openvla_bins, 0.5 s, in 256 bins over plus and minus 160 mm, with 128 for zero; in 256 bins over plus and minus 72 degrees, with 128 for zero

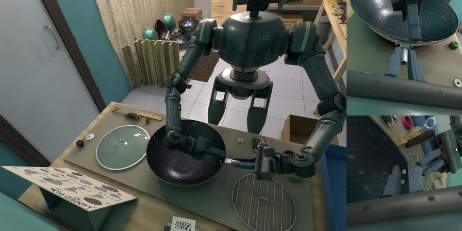R 193 157 750, 95 29 14, 26 -40 -88, 15. L 244 178 709, -78 11 61, 40 -66 63, 14. Base. Camera 748, -10 -71 -69

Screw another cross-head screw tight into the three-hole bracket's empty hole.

128 129 130 64 91 128 35 128 128 128 128 128 128 0 128 128 128
